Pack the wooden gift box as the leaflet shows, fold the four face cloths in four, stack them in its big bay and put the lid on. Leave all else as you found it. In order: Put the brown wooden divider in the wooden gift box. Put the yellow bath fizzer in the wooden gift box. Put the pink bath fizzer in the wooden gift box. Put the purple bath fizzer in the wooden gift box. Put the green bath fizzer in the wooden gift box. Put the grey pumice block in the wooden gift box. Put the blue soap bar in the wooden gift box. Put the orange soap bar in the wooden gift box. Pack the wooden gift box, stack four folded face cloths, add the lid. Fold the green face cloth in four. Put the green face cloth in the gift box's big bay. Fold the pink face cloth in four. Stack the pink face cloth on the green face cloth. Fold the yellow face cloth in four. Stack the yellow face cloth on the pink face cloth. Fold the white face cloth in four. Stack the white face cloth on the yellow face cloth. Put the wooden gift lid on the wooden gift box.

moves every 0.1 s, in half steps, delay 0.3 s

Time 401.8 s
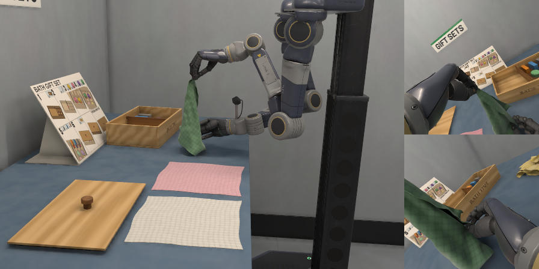C515 R494604642408528472470499595003t515538625i521556625m504557626r488553622l472555609e610579675 L496549631448584515585553493000t514457624i522452625m506450625r487453622l472451609e571583582

Rt500509497i499494498m500497499
Rt502523491i498487495m500493497
Rt504535483i497481491m501490494
Rt505538480i497478490m501489494
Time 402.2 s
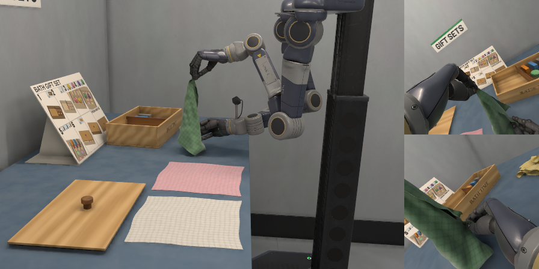C515 R494604642408528472470499595000t515540626i522553626m504551626r487547622l472550609e610579675 L496549631448584515585553493000t514457624i522452625m506450625r487453622l472451609e571583582

Rm501490494
Rt504535481i496479490
hold
hold
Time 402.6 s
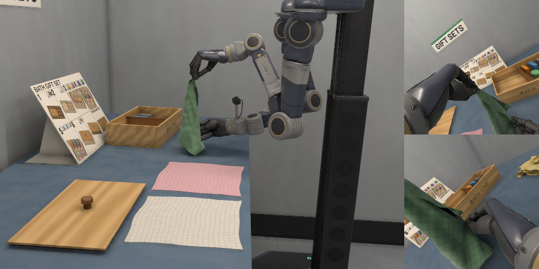C515 R494604642408528471470499595000t515545624i523552626m504549625r488547622l472549609e610579675 L496549631448584515585553493000t514457624i522452625m506450625r487453622l472451609e571583582

hold
Ri497478490
Re487506519
Re469512540
Re461514546
Re462510542
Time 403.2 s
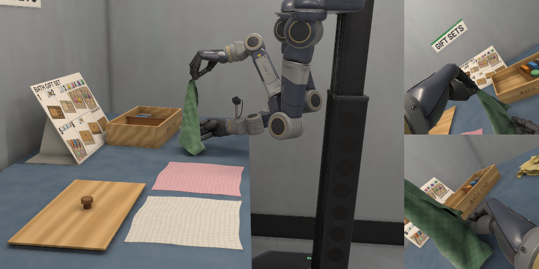C515 R494604642408528472470500595000t515545624i521553626m502548625r488547622l472549609e609580676 L496549631448584515585553493000t514457624i522452625m506450625r487453622l472451609e571583582

Re464508534
Re470504527
Re477504519
hold
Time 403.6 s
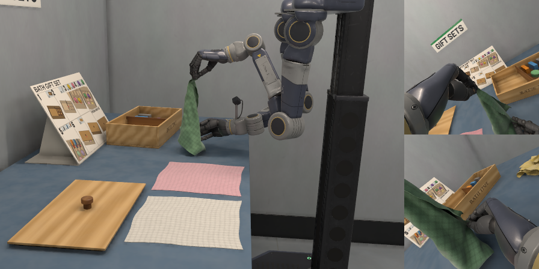C515 R494604642408528471470499595000t514545624i521553626m502548625r488547622l472549609e601582685 L496549631448584515585553493000t514457624i522452625m506450625r487453622l472451609e571583582

Re487502511
hold
Re488500507
hold
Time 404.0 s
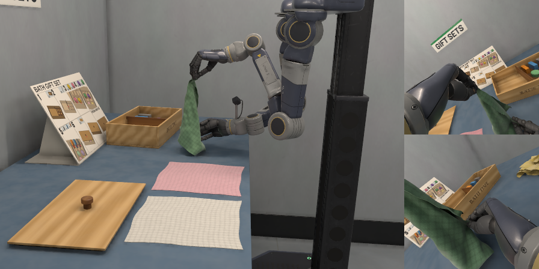C515 R494604642408528471470500595000t514545624i521553626m502548625r488547622l472549609e598583688 L496549631448584515585553493000t514457624i522452625m506450625r487453622l472451609e571583582

hold
Re493500504
hold
hold
